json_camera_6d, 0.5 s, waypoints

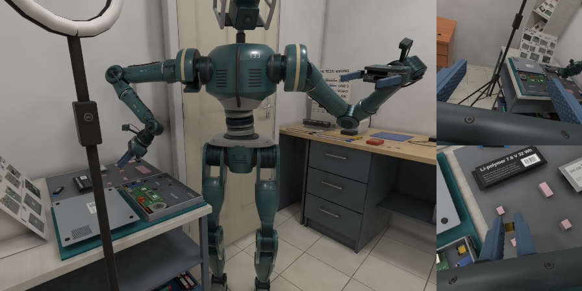R -406 76 1022, -69 72 6, -35 -40 85, 15. L 412 -187 703, -92 26 -30, -38 -35 86, 110. Base. Camera 1234, -2 -96 -27
{"right": {"position": [-0.406, 0.076, 1.022], "rotation": [-0.633, -0.567, -0.527, -0.346, -0.403, 0.848], "gripper": 0.015}, "left": {"position": [0.412, -0.187, 0.703], "rotation": [-0.114, -0.902, -0.417, -0.379, -0.349, 0.857], "gripper": 0.110}, "base": [0.000, 0.000, 0.000]}

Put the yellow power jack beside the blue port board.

{"right": {"position": [-0.365, 0.116, 0.952], "rotation": [-0.508, -0.470, -0.722, -0.592, -0.418, 0.689], "gripper": 0.009}, "left": {"position": [0.412, -0.187, 0.703], "rotation": [-0.114, -0.902, -0.417, -0.379, -0.349, 0.857], "gripper": 0.110}, "base": [0.000, 0.000, 0.000]}
